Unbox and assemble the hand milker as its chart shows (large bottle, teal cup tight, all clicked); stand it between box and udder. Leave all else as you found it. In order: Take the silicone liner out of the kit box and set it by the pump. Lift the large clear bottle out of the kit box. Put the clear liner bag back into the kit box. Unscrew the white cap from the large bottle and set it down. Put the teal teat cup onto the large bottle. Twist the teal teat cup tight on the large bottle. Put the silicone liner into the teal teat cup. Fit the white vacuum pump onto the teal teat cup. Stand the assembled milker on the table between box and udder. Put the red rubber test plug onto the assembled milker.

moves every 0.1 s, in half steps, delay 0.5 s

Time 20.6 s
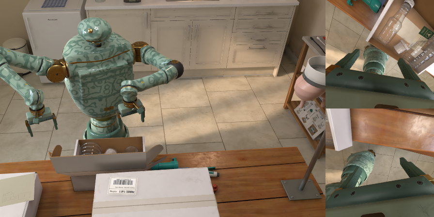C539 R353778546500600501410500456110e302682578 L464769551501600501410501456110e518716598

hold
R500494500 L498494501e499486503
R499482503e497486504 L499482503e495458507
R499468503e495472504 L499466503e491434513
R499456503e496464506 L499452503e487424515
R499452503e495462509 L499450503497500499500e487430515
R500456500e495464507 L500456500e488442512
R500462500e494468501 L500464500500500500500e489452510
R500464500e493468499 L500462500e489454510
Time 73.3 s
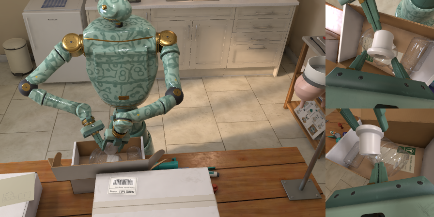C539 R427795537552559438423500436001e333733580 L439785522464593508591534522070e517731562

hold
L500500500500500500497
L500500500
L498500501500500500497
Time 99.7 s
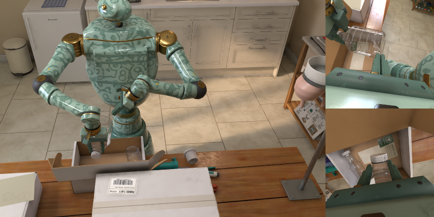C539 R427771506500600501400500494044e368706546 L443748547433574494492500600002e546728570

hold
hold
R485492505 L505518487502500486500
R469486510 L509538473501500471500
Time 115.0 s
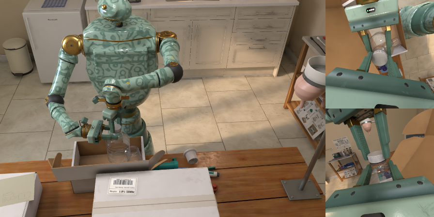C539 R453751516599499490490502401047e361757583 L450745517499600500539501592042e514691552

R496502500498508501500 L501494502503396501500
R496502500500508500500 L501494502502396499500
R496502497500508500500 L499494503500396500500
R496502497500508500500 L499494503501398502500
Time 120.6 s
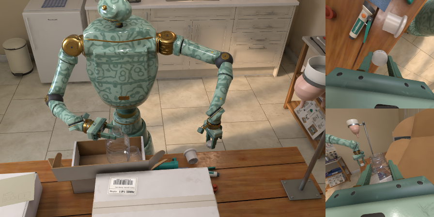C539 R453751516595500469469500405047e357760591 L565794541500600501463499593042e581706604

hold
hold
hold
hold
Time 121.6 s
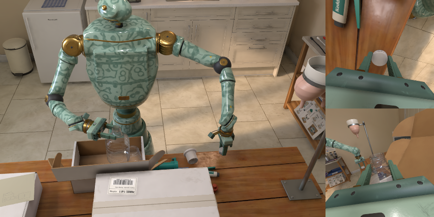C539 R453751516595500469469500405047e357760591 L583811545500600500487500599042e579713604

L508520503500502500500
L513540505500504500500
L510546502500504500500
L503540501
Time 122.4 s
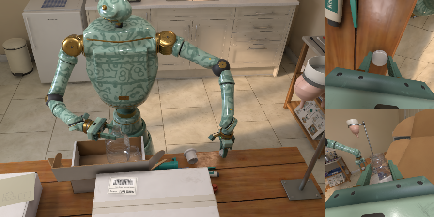C539 R453751516595500469469500405047e357760591 L585816545500600500490500599042e578715602

hold
L498498501
L498486501e503486501
L501470502
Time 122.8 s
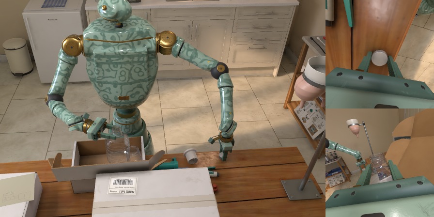C539 R453751516595500469469500405047e357760591 L585820545500600500490500600044e576719600

L500444500
L496424500
L485418496
L472428491501500502497
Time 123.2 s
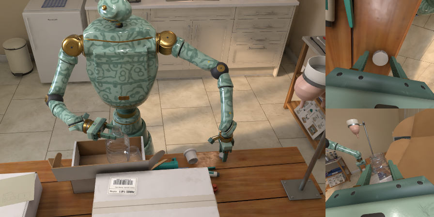C539 R453751516595500469469500405047e357760591 L584820545501600500490500600061e576718600

L448448485
L426470480
L411484476
L403492473e485500460
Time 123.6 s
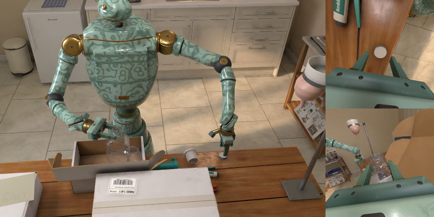C539 R453751516595500469469501405047e358760591 L584807545501600500490500600061e580711604

L400494472
L402494471500500500496
L401496474
L401496474
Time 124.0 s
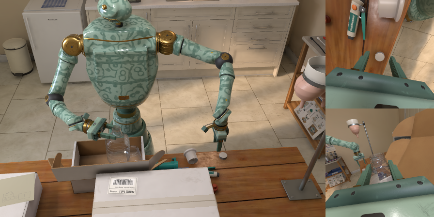C539 R453751516595500469469500405047e358760591 L571797542500600500490500600058e581707605

L400494472
L400494472501500502497
L403494473e455502442
L403494473
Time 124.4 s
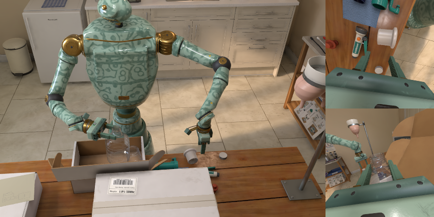C539 R453751516595500469469500405047e357760591 L550796536501600500490500600054e577708596

L406496474
L414496477
L437496484
L460496490
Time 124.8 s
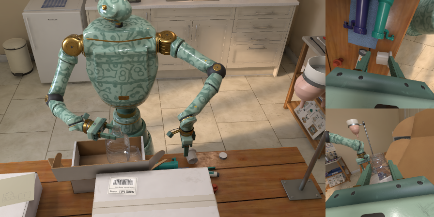C539 R453751516595500469469500405047e357760591 L529796530500600501490500600051e569710584

L483498497
hold
hold
hold
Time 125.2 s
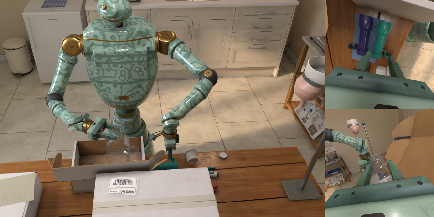C539 R453751516595500469469501405047e358760591 L511795525501600501490499600051e558711572

hold
L501500502
hold
hold
L501498502
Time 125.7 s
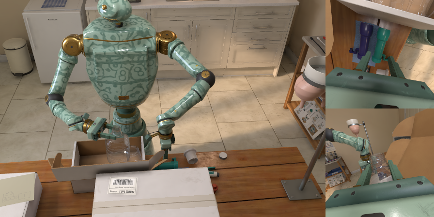C539 R453751516595500469469500405047e357760591 L506795524500600500490500600051e554712570

hold
L500500500
L500508500
L501520502
L502540504498502501500
L504554503
L503558501500502500500
L501556502500502500500
L501552502
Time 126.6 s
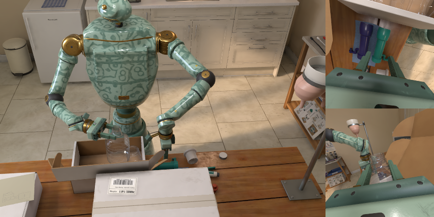C539 R453751516595500469469500405047e357760591 L506795524500600500490500600051e554712570

L501546502
L500542500
L500538500
L498524501
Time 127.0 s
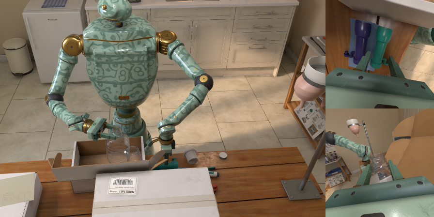C539 R453751516595500469469500405047e357760591 L507804524500600500491500600051e552718570

L501508502
L501500502
hold
L500498500500500500470
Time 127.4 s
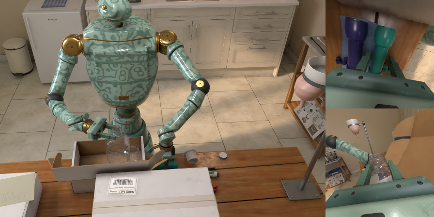C539 R453751516595500469469500405047e357760591 L507817524500600500492500600051e549725571

hold
hold
hold
hold
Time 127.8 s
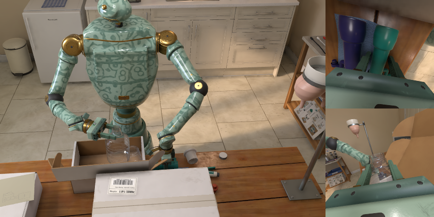C539 R453751516595500469469500405047e357760591 L507820524500600500492500600051e547727571

hold
L500486500
L500470500e511476495
L501444502
L499424503
L498412501
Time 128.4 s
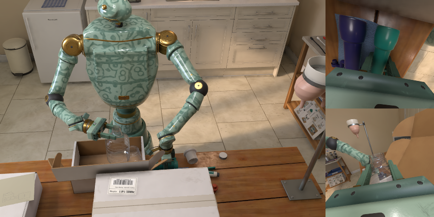C539 R453751516595500469469500405047e357760591 L507820524500600500492500600035e547727571

L496408500502500504500
L488408497500500513500
L479408497500502522500
L469406495499502536500
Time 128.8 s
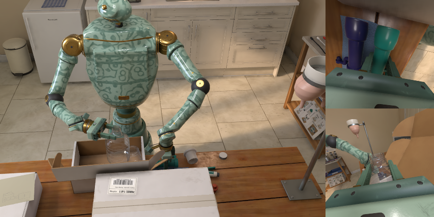C539 R453751516595500469469501405047e357760591 L507815524500600500492500600035e550722570

L459404493498502547500
L449404491498502556500
L444402489498504561500
L444400489497504563500
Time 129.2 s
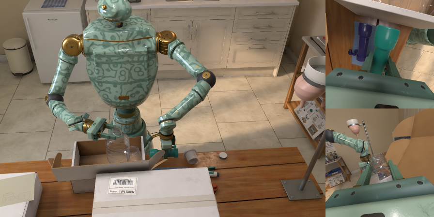C539 R453751516595500469469500405047e357760591 L506797524498600499492500600035e556712571

L444398489496502566500
L447396490497502568500e510518517
L448394489496502566500
L450394488496502566500
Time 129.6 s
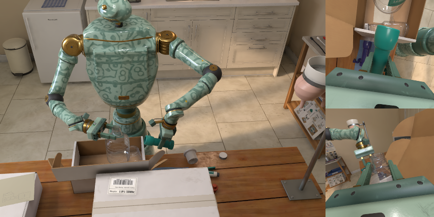C539 R453751516595500469469500405047e357760591 L499777523470595499493499600035e564708577

L449394491496504566500e481556502
L451398490497502563500e466574499
L452410492496502557500e454582496
L448434494497502546500e446578493
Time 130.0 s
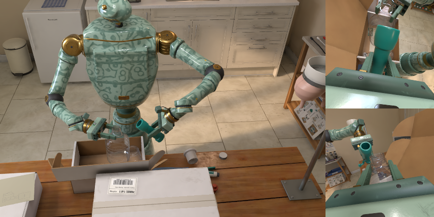C539 R453751516595500469469500405047e357760591 L485753521426567499496498600035e567711581

L442458494499500534500e439570489
L435484498501500520500e438560490
L431506500500500509500e438550490
L433514499e447534487
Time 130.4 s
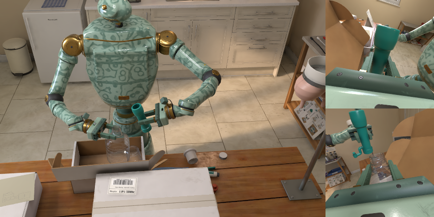C539 R453751516595500469469500405047e357760591 L475733519405531499499499600035e563721582

L437516499
L453514500
L470508501
L486502502
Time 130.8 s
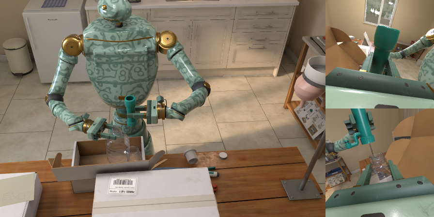C539 R453751516595500469469500405047e357760591 L462721518400501501501500600035e551736579

L496500502
hold
hold
L500506500
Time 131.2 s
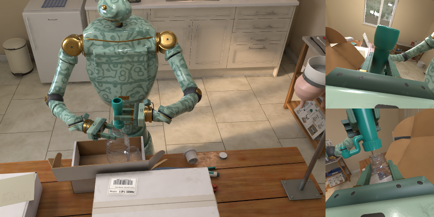C539 R453751516595500469469501405047e357760591 L449724517400500501501500600035e541741577

L498510496
L496508497
L495506503
L495506504
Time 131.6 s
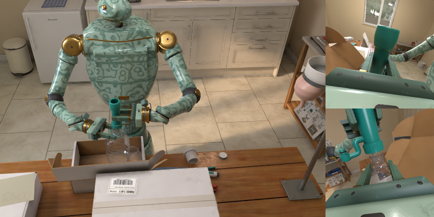C539 R453751516595500469469500405047e357760591 L447724517400500500500500600035e540741576

L495504503
L495502503
L495504503
L497506504
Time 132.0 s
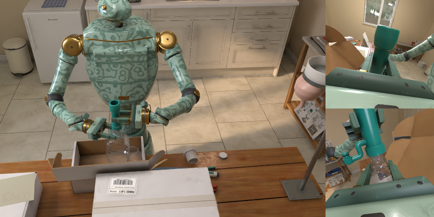C539 R453751516595500469469501405047e357760591 L446726517400500500500500600035e539742576

L499508503
L503508501
L504508498
L502506499
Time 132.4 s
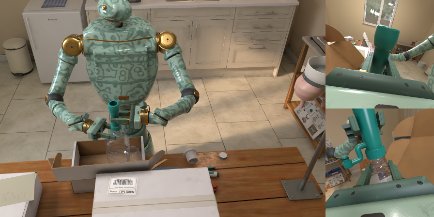C539 R453751516595500469469501405047e357760591 L445727517400500500500500600035e538743577

L501502502502498499500
L501500502
hold
L500500500500500500519
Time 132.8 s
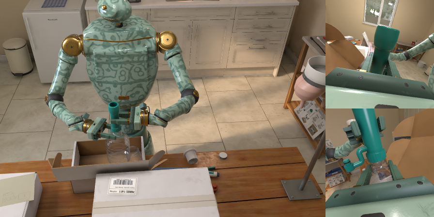C539 R453751516595500469469500405047e357760591 L445729517400500500500501600035e538744577

hold
L501500502
hold
L503498501
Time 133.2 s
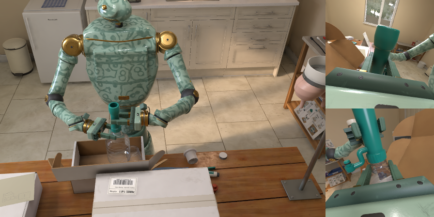C539 R453752516595500469469501405047e357760591 L445729517400500500500500600035e538744578

L513496500
L531494501
L556488502503500496500
L572482501509500491500
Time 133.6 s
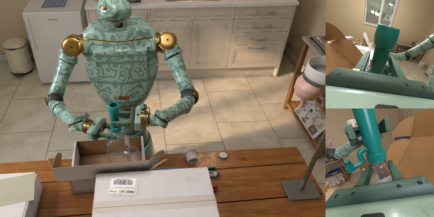C539 R453751516595500469469500405047e357760591 L445730517400500500500500600054e538744578

L556470502525498479500
L532460502543496464500
L510452502556490451500
L499450503565482442500
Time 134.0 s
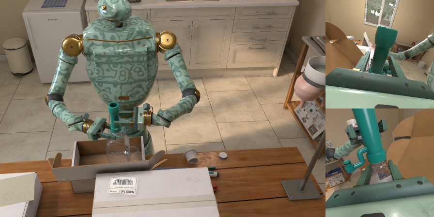C539 R453751516595500469469500405047e357760591 L450729517400500500500500600054e540744579

L496448502566472439500e510344451
L498448501565466440500
L498450501559458443500
L494456501556448446504
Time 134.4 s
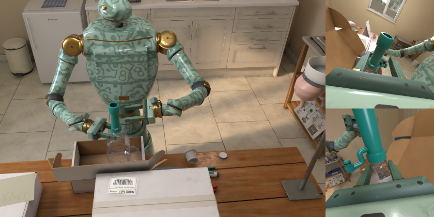C539 R453751516595500469469500405047e357760591 L460723517401516499496482598054e552732577

L488468503555440454500
L486478502554432459503
L483486501549426463500
L479492501545422465503
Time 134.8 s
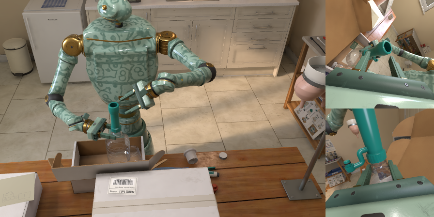C539 R453751516595500469469500405047e357760591 L460713517418557500463447576054e554701567

L479494501540418468500
L479492501533414467504e426450498
L481492502528412467500e426470493
L480494501522412467503e422476495
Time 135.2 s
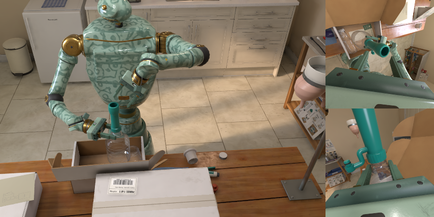C539 R453751516595500469469500405047e357760591 L458706517445583500419447526061e543675563

L480494501516412468500e416466505
L481494502510418471500
L486492502505440478500
L492494502502462486500e460496504
